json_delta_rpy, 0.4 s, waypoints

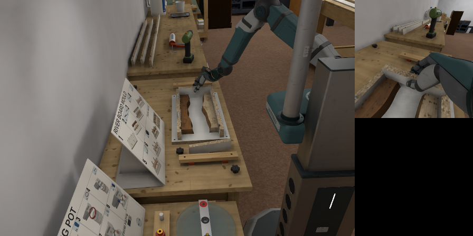R 515 476 30, -5 61 -79, 100 6 -2, 12, tips 14 33 124, 23 60 125, 5 59 124. Base. Camera -858 519 732, 84 4 -54, 1 -100 -7

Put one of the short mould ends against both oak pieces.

{"arm": {"position": {"x": 0.1, "y": 0.6, "z": -10.5}, "rotation": {"roll": 0.0, "pitch": -0.1, "yaw": 0.1}, "grip": 0.00, "thumb": {"thumb_x": 0.9, "thumb_y": 25.1, "thumb_z": -10.0}, "index": {"index_x": -0.5, "index_y": -9.8, "index_z": -3.7}, "middle": {"middle_x": -0.2, "middle_y": -14.7, "middle_z": -7.6}}}
